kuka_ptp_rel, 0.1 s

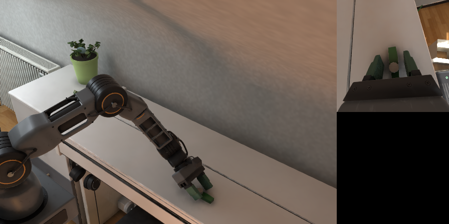R joints 19 64 85 -84 49 -39, 530 -315 807, 0 -79 -61, -100 0 0, 50. Torso joints 526. Camera -235 -812 1761, 63 53 -57, 64 -76 0

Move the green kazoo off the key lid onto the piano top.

PTP_REL {A1 0.07, A2 -0.02, A3 0.13, A4 -0.36, A5 -0.13, A6 0.18}
GRIP(45.1)
